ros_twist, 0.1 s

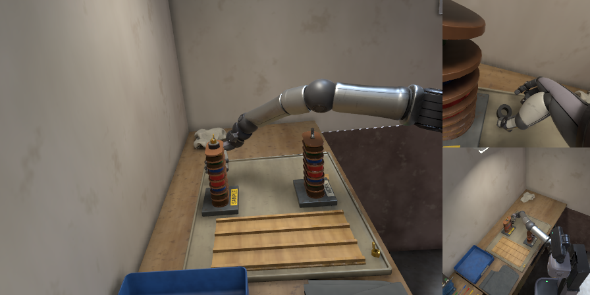R 490 -638 64, 35 21 -91, 53 -85 0, 39, tips 12 4 105, 12 74 106, 5 37 62, -8 34 55. Base. Camera 935 432 622, -38 -85 -38, -89 45 -11

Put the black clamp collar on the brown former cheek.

twist: {linear: {x: 0.000, y: 0.000, z: 0.000}, angular: {x: 0.00, y: 0.00, z: 0.00}}
gripper: {position: 0.039}
thumb: {thumb_x: 0.000, thumb_y: 0.000, thumb_z: 0.000}
index: {index_x: 0.000, index_y: 0.000, index_z: 0.000}
middle: {middle_x: 0.000, middle_y: 0.000, middle_z: 0.000}
ring: {ring_x: 0.000, ring_y: 0.000, ring_z: 0.000}
cmd_vel: {linear: {x: 0.000, y: 0.000}, angular: {z: 0.00}}
